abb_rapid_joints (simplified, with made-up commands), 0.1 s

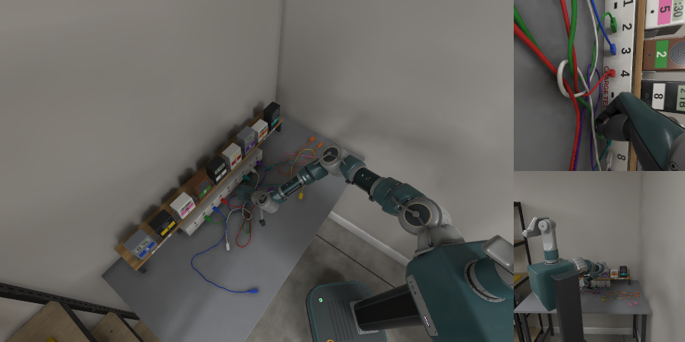R joints 42 63 -82 74 4 -52 58, 509 -564 13, -10 -69 -71, 99 -17 2, 0, tips 15 44 125, 16 57 127, 6 44 66, -10 40 59, -21 40 53. Torso joints 810. Base. Camera 526 45 1119, -6 -55 -83, -99 11 0
MoveAbsJ [42.3,62.9,-81.5,74.1,3.7,-52.5,57.8], v10, fine, tool0;
g_MoveTo 0.0;
Set_thumb [14.6,43.5,125.2];
Set_index [15.7,56.6,126.9];
Set_middle [6.3,43.7,65.5];
Set_ring [-9.6,39.9,58.5];
Set_little [-21.1,39.5,53.2];
Set_torso [810.5];
Set_base [0.0,0.0,0.0];

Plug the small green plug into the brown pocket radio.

MoveAbsJ [42.7,61.4,-81.1,75.3,4.0,-54.9,57.0], v150, fine, tool0;
g_MoveTo 0.3;
Set_thumb [16.3,57.3,120.6];
Set_index [18.9,37.0,119.8];
Set_middle [6.3,44.7,63.5];
Set_ring [-9.7,40.8,57.1];
Set_little [-21.1,40.5,51.8];
